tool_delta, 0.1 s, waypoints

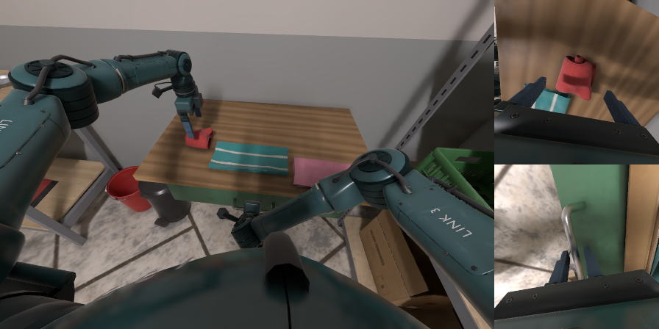R 25 585 324, 12 70 70, 7 -71 70, 27. L -191 395 568, 1 100 6, 4 -6 100, 110. Base. Camera 1292, 0 73 68, 100 0 0

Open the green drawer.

R500500503501500501500 L499499500 B500500500
